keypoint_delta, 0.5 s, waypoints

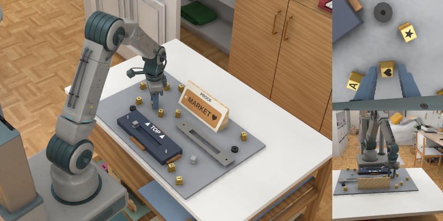R -42 1184 1398, 0 100 0, -19 0 98, 33. Camera 1218, 0 66 75, 100 0 0

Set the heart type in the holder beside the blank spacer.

R498485495494499533508499469
